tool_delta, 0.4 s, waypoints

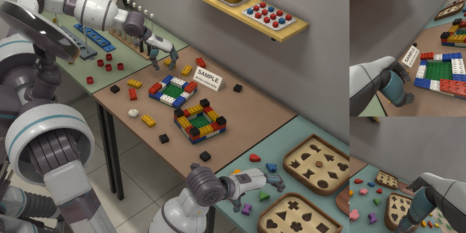R 244 1093 816, 35 93 13, 87 -37 33, 119, tips 21 -14 152, 30 130 154, 6 130 155. L -59 1211 1650, 3 100 -2, -99 3 -12, 40, tips 21 -28 153, 30 -88 155, 6 -89 155. Base. Camera 1281, 0 68 73, 100 1 0

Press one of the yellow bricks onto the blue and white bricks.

R500500500t500500500i500500500m500500500 L417465511498497444501t500501500i500500500m500500500 B500500500
